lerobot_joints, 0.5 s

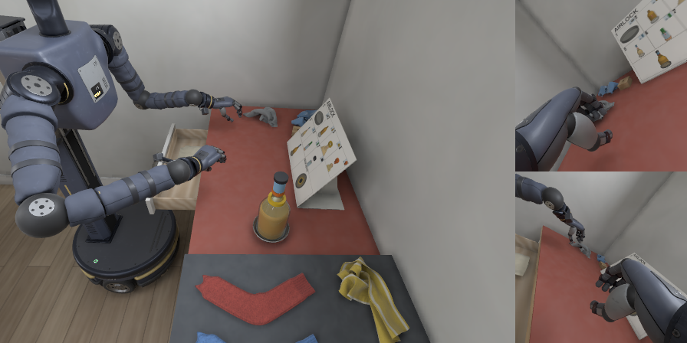R joints 48 60 -67 108 113 -23 -50, 512 -123 912, 23 45 -86, 40 77 50, 26, tips 15 26 124, 21 67 126, 4 67 125, -13 68 121, -28 70 110. L joints 5 21 -16 114 -23 -60 47, 573 277 862, 48 17 -86, -81 -28 -51, 29, tips 15 -25 124, 21 -69 125, 4 -69 125, -13 -69 122, -28 -71 109. Torso joints 689. Base. Camera 626 -849 1572, 6 72 -69, 100 0 8
{"right_j1.pos": 48.5, "right_j2.pos": 60.1, "right_j3.pos": -67.3, "right_j4.pos": 107.9, "right_j5.pos": 112.8, "right_j6.pos": -23.0, "right_j7.pos": -50.1, "right_grip.pos": 27, "right_thumb_x.pos": 15.2, "right_thumb_y.pos": 26.0, "right_thumb_z.pos": 124.5, "right_index_x.pos": 21.0, "right_index_y.pos": 67.2, "right_index_z.pos": 125.7, "right_middle_x.pos": 3.8, "right_middle_y.pos": 67.0, "right_middle_z.pos": 125.5, "right_ring_x.pos": -12.8, "right_ring_y.pos": 67.9, "right_ring_z.pos": 121.2, "right_little_x.pos": -27.5, "right_little_y.pos": 69.6, "right_little_z.pos": 109.6, "left_j1.pos": 4.8, "left_j2.pos": 21.4, "left_j3.pos": -15.6, "left_j4.pos": 113.7, "left_j5.pos": -23.2, "left_j6.pos": -60.1, "left_j7.pos": 47.3, "left_grip.pos": 30, "left_thumb_x.pos": 15.3, "left_thumb_y.pos": -24.7, "left_thumb_z.pos": 124.4, "left_index_x.pos": 21.2, "left_index_y.pos": -68.7, "left_index_z.pos": 125.1, "left_middle_x.pos": 4.1, "left_middle_y.pos": -69.2, "left_middle_z.pos": 125.0, "left_ring_x.pos": -12.8, "left_ring_y.pos": -69.1, "left_ring_z.pos": 121.9, "left_little_x.pos": -27.7, "left_little_y.pos": -71.2, "left_little_z.pos": 109.4, "t1.pos": 689.0, "forward.pos": 0.0, "left.pos": 0.0, "turn_left.pos": 0.0}

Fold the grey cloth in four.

{"right_j1.pos": 48.6, "right_j2.pos": 60.1, "right_j3.pos": -67.3, "right_j4.pos": 107.9, "right_j5.pos": 112.8, "right_j6.pos": -23.0, "right_j7.pos": -50.0, "right_grip.pos": 27, "right_thumb_x.pos": 15.0, "right_thumb_y.pos": 26.1, "right_thumb_z.pos": 124.6, "right_index_x.pos": 21.1, "right_index_y.pos": 67.5, "right_index_z.pos": 125.5, "right_middle_x.pos": 4.0, "right_middle_y.pos": 67.8, "right_middle_z.pos": 125.3, "right_ring_x.pos": -12.6, "right_ring_y.pos": 67.8, "right_ring_z.pos": 121.5, "right_little_x.pos": -28.0, "right_little_y.pos": 68.8, "right_little_z.pos": 109.8, "left_j1.pos": 11.1, "left_j2.pos": 25.2, "left_j3.pos": -12.8, "left_j4.pos": 108.4, "left_j5.pos": -13.6, "left_j6.pos": -62.8, "left_j7.pos": 44.1, "left_grip.pos": 31, "left_thumb_x.pos": 14.6, "left_thumb_y.pos": -24.3, "left_thumb_z.pos": 123.6, "left_index_x.pos": 21.2, "left_index_y.pos": -68.7, "left_index_z.pos": 125.0, "left_middle_x.pos": 3.4, "left_middle_y.pos": -68.6, "left_middle_z.pos": 125.1, "left_ring_x.pos": -12.7, "left_ring_y.pos": -68.7, "left_ring_z.pos": 121.3, "left_little_x.pos": -27.6, "left_little_y.pos": -71.3, "left_little_z.pos": 109.4, "t1.pos": 688.6, "forward.pos": -0.1, "left.pos": 0.0, "turn_left.pos": 0.0}
